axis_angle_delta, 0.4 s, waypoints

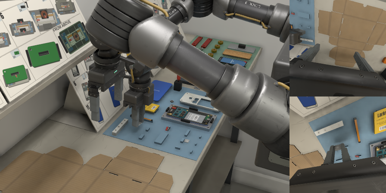R 550 -71 43, 1 0 -100, -9 -100 0, 21. L 538 148 214, 0 0 -100, 0 100 0, 110. Base. Camera 17 1048 823, 36 -79 -49, -90 -43 4

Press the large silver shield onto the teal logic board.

right position: -5.2 -9.4 1.1; rotation: -0.03 0.10 0.99 4.7; gripper: 0.0
left position: 0.0 -0.1 0.0; rotation: 0.81 -0.58 -0.02 0.1
